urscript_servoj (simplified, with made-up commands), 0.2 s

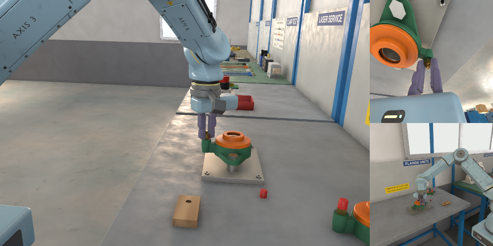R joints 81 43 45 97 -53 65 -74, 384 -422 75, 0 -1 -100, -54 84 -1, 13. Torso joints 514. Camera -343 -457 313, 95 11 -28, 12 -99 2
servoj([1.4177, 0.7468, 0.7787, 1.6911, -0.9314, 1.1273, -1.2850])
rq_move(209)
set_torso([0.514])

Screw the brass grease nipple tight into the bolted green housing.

servoj([1.3642, 0.7189, 0.6982, 1.6854, -0.8563, 1.1022, -0.8722])
rq_move(224)
set_torso([0.513])
